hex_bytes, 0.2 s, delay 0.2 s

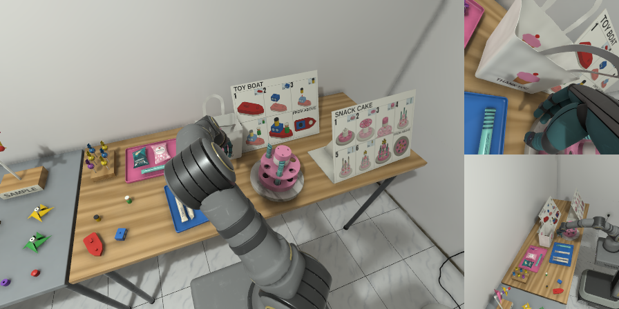R -25 630 545, 13 97 -20, 34 14 93, 23, tips 13 22 104, 18 57 105, 3 58 105. Base. Camera 774, 0 75 66, 100 0 0

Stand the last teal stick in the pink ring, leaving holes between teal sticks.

87B8018E47ED85FB10B67800800800800800800800800800800800800
